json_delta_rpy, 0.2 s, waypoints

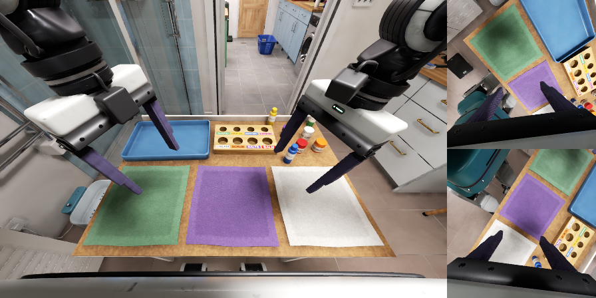R 334 -162 191, -4 17 -99, 91 41 4, 101. L 319 139 221, -4 -16 -99, 90 -44 4, 102. Base. Head 0 50. Camera 147 0 472, 64 0 -77, 0 -100 0

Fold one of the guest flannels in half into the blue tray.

{"right": {"position": {"x": 0.0, "y": 0.0, "z": -6.0}, "rotation": {"roll": 0.5, "pitch": 0.5, "yaw": -5.5}}, "left": {"position": {"x": 5.0, "y": -5.0, "z": -10.0}, "rotation": {"roll": -1.0, "pitch": 0.5, "yaw": 5.5}}, "base": {"forward": 0.1, "left": 0.0, "turn_left": 0.0}, "head": {"pan": 0.4, "tilt": 0.0}}
